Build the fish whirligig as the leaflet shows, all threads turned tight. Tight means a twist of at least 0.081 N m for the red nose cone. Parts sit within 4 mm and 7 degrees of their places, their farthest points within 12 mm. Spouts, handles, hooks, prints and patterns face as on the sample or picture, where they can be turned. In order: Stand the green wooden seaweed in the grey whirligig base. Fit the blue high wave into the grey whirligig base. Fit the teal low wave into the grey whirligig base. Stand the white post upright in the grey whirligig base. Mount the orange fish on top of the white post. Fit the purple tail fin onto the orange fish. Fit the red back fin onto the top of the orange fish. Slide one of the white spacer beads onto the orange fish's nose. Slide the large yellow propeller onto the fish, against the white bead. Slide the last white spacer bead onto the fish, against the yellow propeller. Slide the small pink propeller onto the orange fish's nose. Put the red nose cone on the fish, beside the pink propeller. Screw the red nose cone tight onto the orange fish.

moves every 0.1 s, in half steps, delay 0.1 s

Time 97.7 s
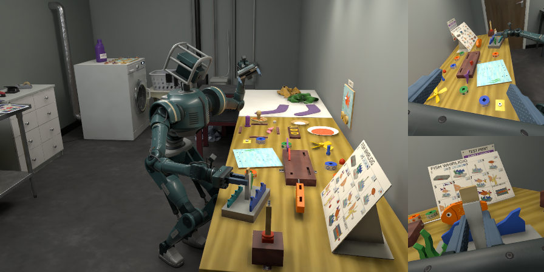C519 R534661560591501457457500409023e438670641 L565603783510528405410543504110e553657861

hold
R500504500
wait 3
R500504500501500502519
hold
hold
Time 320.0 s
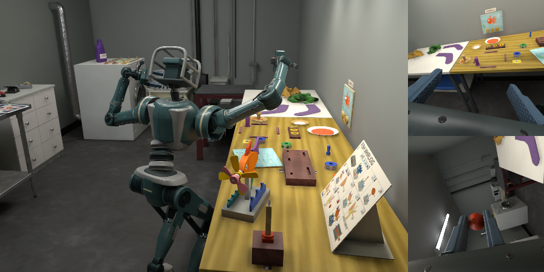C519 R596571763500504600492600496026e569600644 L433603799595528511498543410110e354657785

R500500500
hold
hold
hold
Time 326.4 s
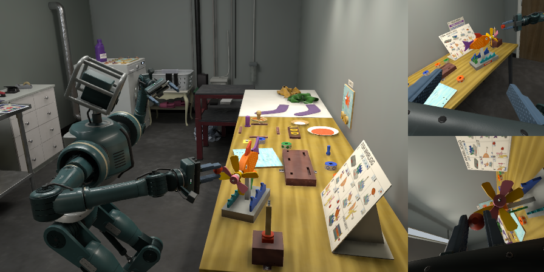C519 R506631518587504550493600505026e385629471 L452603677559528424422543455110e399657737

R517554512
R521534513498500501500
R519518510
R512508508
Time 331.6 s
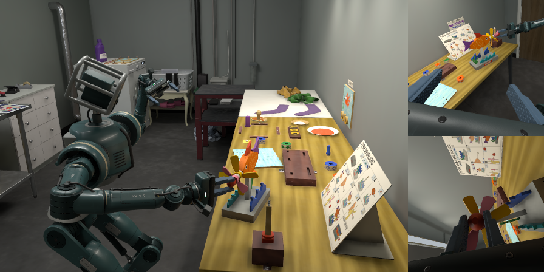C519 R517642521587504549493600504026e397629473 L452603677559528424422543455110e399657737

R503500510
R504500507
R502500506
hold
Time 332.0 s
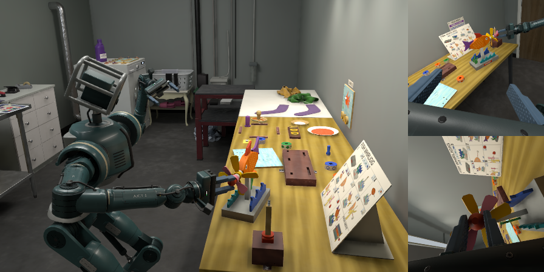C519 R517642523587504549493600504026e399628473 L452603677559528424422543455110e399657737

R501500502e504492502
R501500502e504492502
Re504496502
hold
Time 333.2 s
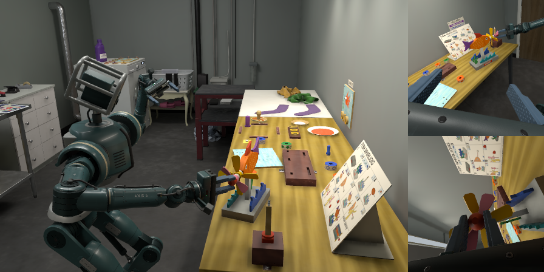C519 R518642523587504549493600505026e399627473 L452603677559528424422543455110e399657737

hold
hold
hold
hold
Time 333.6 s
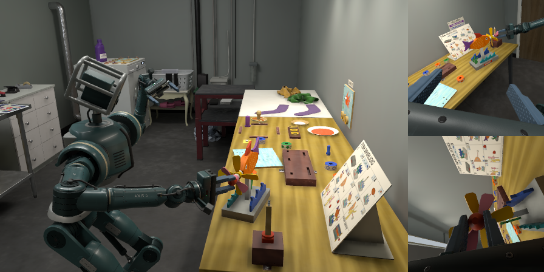C519 R518642523587504549493600505026e399627473 L452603677559528424422543455110e399657737

hold
hold
hold
hold
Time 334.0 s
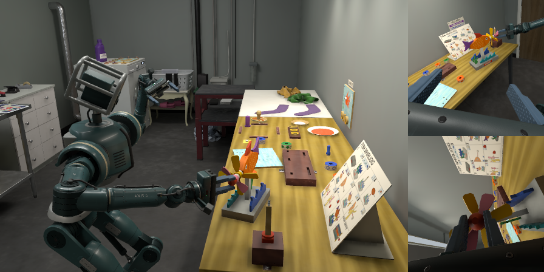C519 R518642523587504549493600505026e399627473 L452603677559528424422543455110e399657737

hold
R498502501502500506500
R498502501506500513500
R500502503511500522500
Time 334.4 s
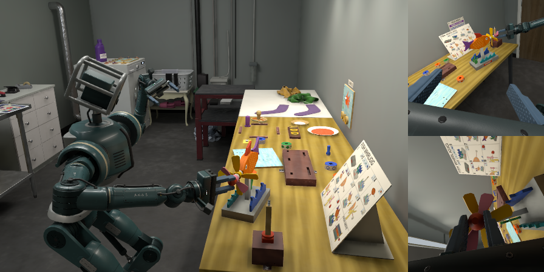C519 R517642524587506549490599506026e399626473 L452603677559528424422543455110e399657737

R501502502513500528500
R501500502513500531500
R500500500514500533500
R499502498514500533500
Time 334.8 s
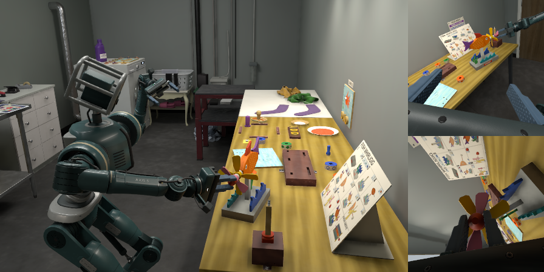C519 R517642524585517550472595514026e401612477 L452603677559528424422543455110e399657737

R500502497514502530500
R500502497510502525500
R500500497507500518500
Re508476519
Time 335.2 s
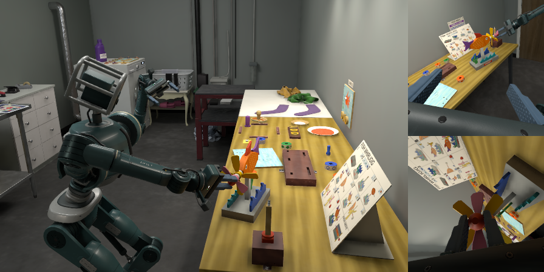C519 R517643524579531553451584524026e405596485 L452603677559528424422543455110e399657737

R499500498500502503500
hold
hold
hold
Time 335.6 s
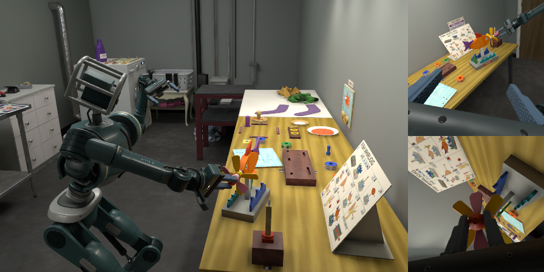C519 R517643524578533553449582525026e406593488 L452603677559528424422543455110e399657737

hold
hold
R499500498500500500514
hold
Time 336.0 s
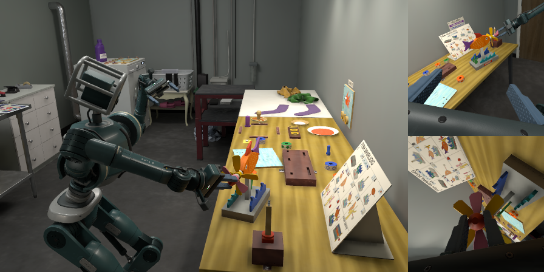C519 R517643524578533553449582525028e406593488 L452603677559528424422543455110e399657737

R500500500
hold
hold
R501500502502496499500
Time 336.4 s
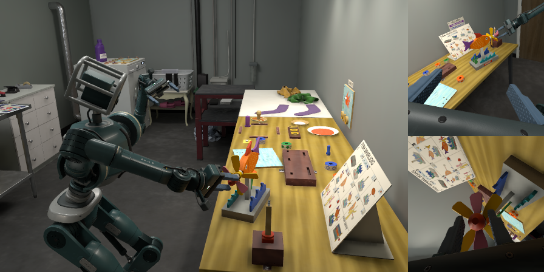C519 R517643524578533553449582525040e406593488 L452603677559528424422543455110e399657737

R501500502506490498500
R501500504510484497500
R499500506513478494500
R501500504516474492500
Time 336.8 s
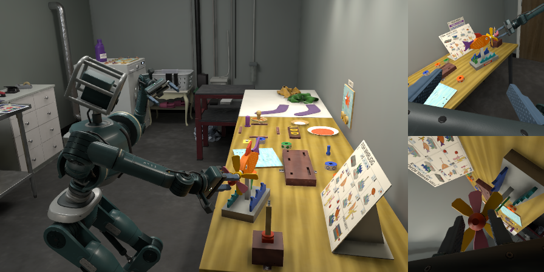C519 R517643524574528562448582525040e408595487 L452603677559528424422543455110e399657737

R501498504518472490500
R499498506516472492500
R498498504516472492500
R500498503518472493500
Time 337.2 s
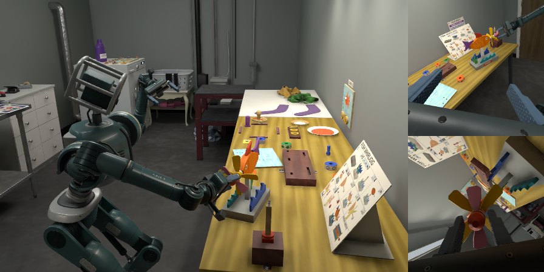C519 R517642525560514579448582525040e414602486 L452603677559528424422543455110e399657737

R501498504518474493500
R499498506515478493500
R498500504511484494500
R498500501496490480500
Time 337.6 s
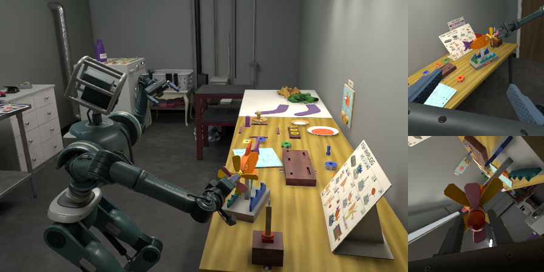C519 R517642526545501589448582525040e423610488 L452603677559528424422543455110e399657737

R500498500481496456500
R500500500470500432500
R500500500461502415500
R500500500456500409500
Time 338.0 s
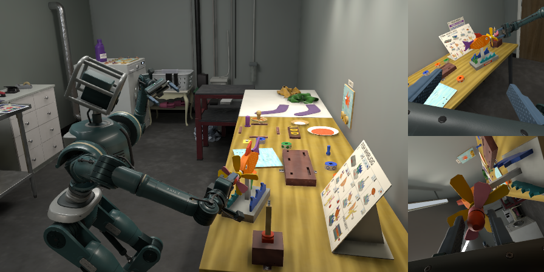C519 R517642526543499590484598509040e425614487 L452603677559528424422543455110e399657737

R500498500455500408500
R500500500456500406500e499504498
R500500500456500406500
R500500500456500406500e504500502
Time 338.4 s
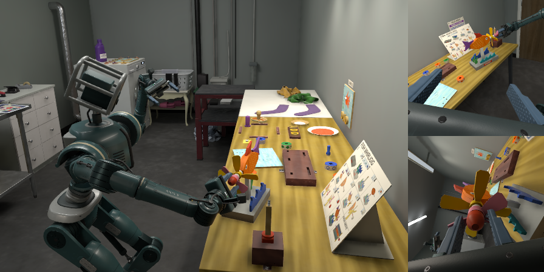C519 R517642526542499591552582477040e423616486 L452603677559528424422543455110e399657737

R500500500456500406500
R501498502456500406500e500502500
R500500500456500406500e504500502
R500502500458500408500e503498503
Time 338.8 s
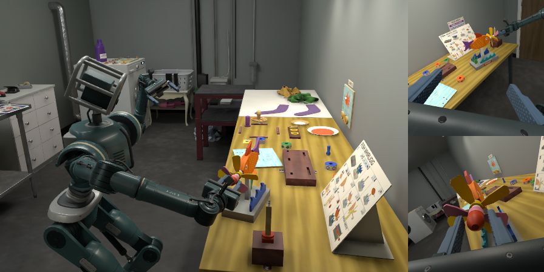C519 R517642526542498591589518459040e424617485 L452603677559528424422543455110e399657737

R500500500456500406500e501498502
R500500500456500406500
R500500500455500408500
R499502498460500417500
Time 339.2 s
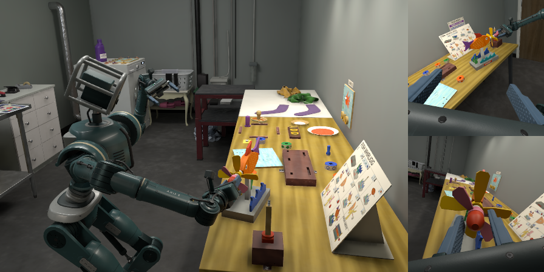C519 R517642526541499591575443465040e424617486 L452603677559528424422543455110e399657737

R497498500467500431500
R499498498478500458500
R500498500492500484500
hold
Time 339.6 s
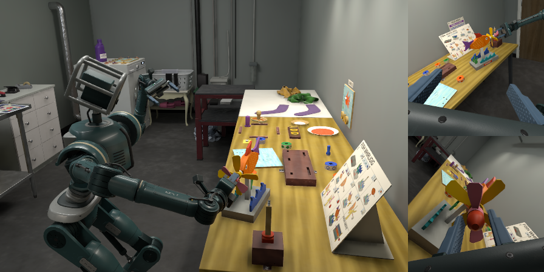C519 R517642526541500591543412481040e422619484 L452603677559528424422543455110e399657737

hold
hold
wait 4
R500500500511500522500
R500500500519500542500
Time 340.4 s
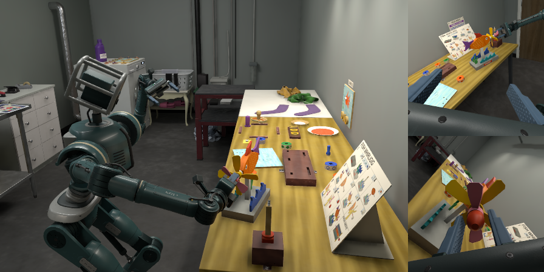C519 R517642526541500591545413480040e422619484 L452603677559528424422543455110e399657737

R500500500513500528500
R498500501505500509500
hold
hold
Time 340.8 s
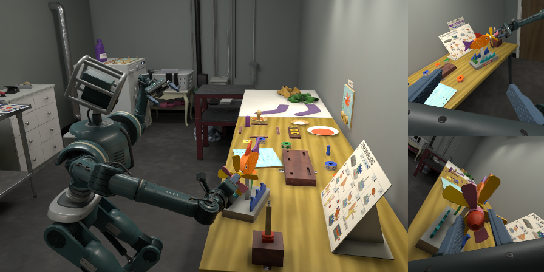C519 R517642526541500591559424473040e423618484 L452603677559528424422543455110e399657737

R502500499
R500502497500502500484
hold
hold
hold
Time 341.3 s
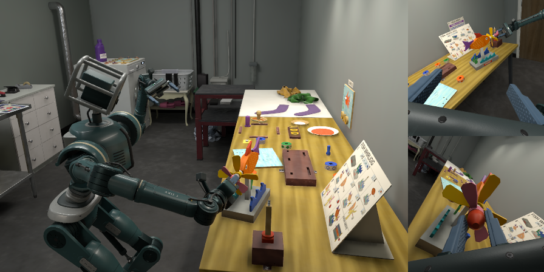C519 R517642526542500591559424472027e422618484 L452603677559528424422543455110e399657737

R500500500503500503500
R500500500513500525496e502490506
R500500500524500551500
R500500500533500571500
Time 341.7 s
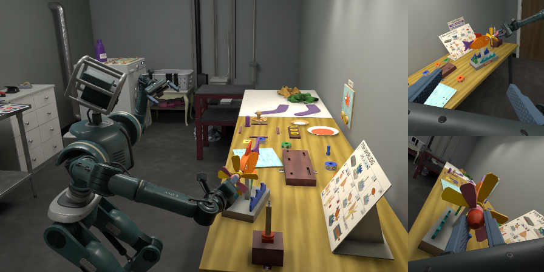C519 R517642526542499591565431469026e423618485 L452603677559528424422543455110e399657737

R500500500540500586500
R500500500542500592500
R500500500544500594500
R500500500544500594500
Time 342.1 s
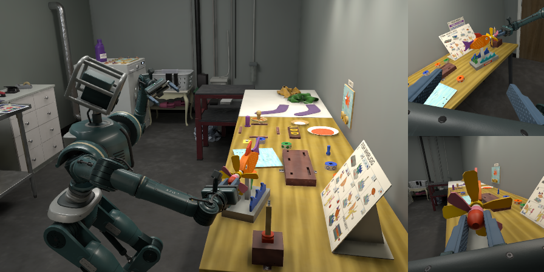C519 R517642526542499591590491458026e424615486 L452603677559528424422543455110e399657737

R500500500544500594500
R500500500542500592500
R500500500544500594500e510482515
R500500500544500594500
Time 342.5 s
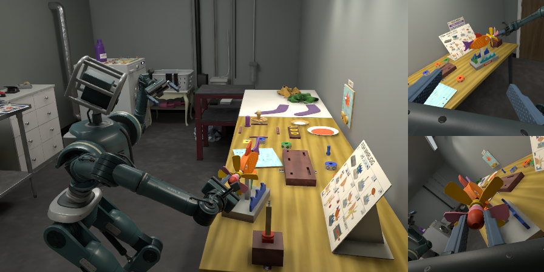C519 R517642526542499591570564468026e425612488 L452603677559528424422543455110e399657737

R500500500542500592500
R500502500542500592500
R502502499544500594500
R502502499544500594500
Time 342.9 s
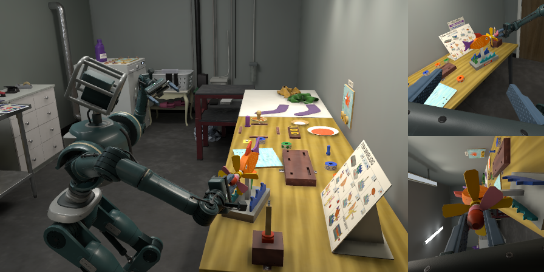C519 R517642526543498590510600497026e427609491 L452603677559528424422543455110e399657737

R501502502544500594500e504494505
R501502502544500594500e499500498
R500502500542498592500
R500502500542498592500e501498502
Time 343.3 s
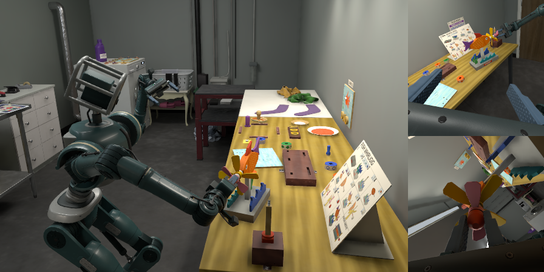C519 R517642526543498590443577529026e428608492 L452603677559528424422543455110e399657737

R500500503544498594500e497500497
R500502503544498594500
R501502502542498592500e501502502
R501500502544498594500
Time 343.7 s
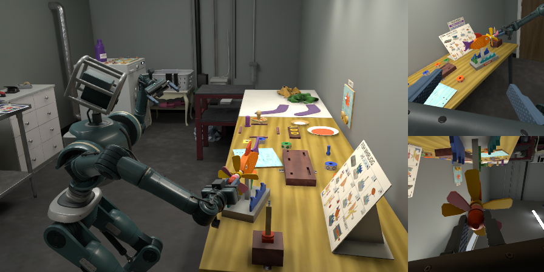C519 R517642526543499590410511543026e428608492 L452603677559528424422543455110e399657737

R500500500544500594500e500500500
R498500501544500594500
R498500501543500589500e503500500
R501500502538500577500e499506496
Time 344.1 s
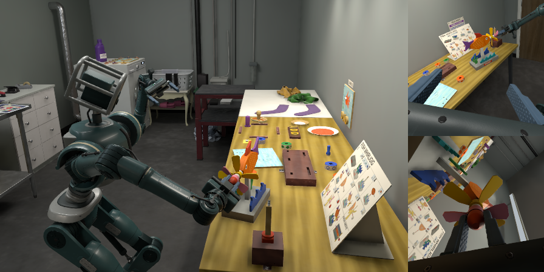C519 R517642526543500590430437533026e428608492 L452603677559528424422543455110e399657737

R501500502531500563512
R500500500516500536500
hold
R500498500501500502500
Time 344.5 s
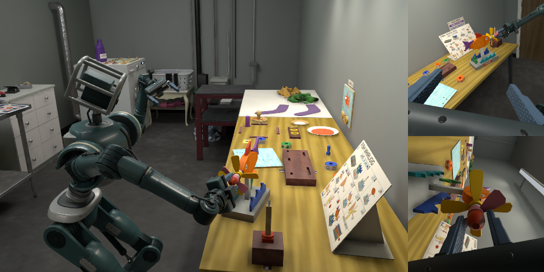C519 R517642526543500590467407516038e428608492 L452603677559528424422543455110e399657737

R500500500499500496500
R500500500488500473500
R500500500476500449500
R500500500466500427500
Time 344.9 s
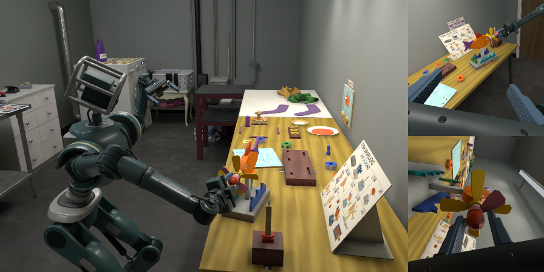C519 R517642526543500590459411519038e428608492 L452603677559528424422543455110e399657737

R500500500458500415500
R502500499456500409500
R500500500455500408500
R500502500455500408500
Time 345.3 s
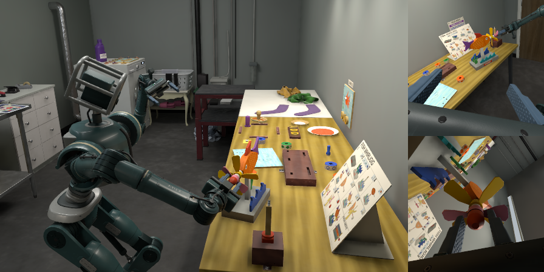C519 R517642526543500590418459539038e426611489 L452603677559528424422543455110e399657737

R500500500456500406500
R502500499458500408500
R500500500456500409500
R500500500455500408500
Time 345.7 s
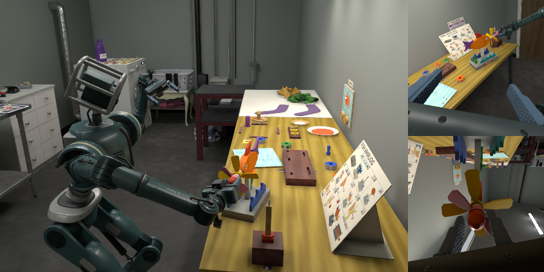C519 R517642526543499590415535540038e424614487 L452603677559528424422543455110e399657737

R500500500455500408500e497504497
R500500500456500406500
R500498503458500408500e497500500
R500500500456502409500
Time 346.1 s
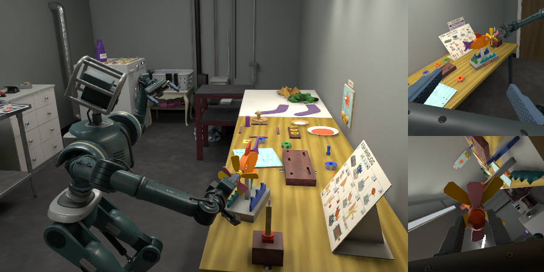C519 R517642526542499591463591518038e423616485 L452603677559528424422543455110e399657737

R500500500455500408500e501498502
R499502498455500408500
R500500500456500406500e501498502
R500500500458500408500
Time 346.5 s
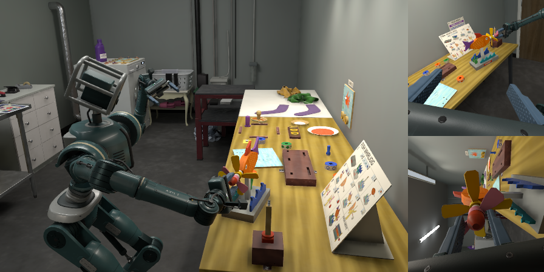C519 R517642526543499590523597490038e423617485 L452603677559528424422543455110e399657737

R501498502455500408500e503496503
R500500500455500408500
R498500501455500408500e501496502
R499502498456500409500
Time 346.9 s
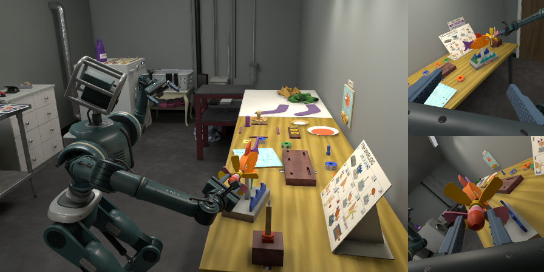C519 R517642526542499591582542462038e423617485 L452603677559528424422543455110e399657737

R500498500455500408500e501496502
R502500499456500406500
R501500502456498409500e499506498
R500502500462500423500
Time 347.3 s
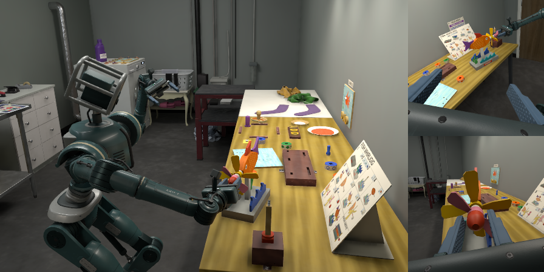C519 R517642526542499591585466460038e423617485 L452603677559528424422543455110e399657737

R500500500471500436500
R499500498484500464500
hold
hold
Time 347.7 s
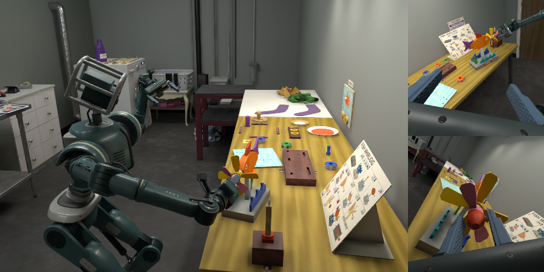C519 R517642526542499591559425472038e423618484 L452603677559528424422543455110e399657737

R501500502500500500500
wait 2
R499502498
R499504498500500500485
hold
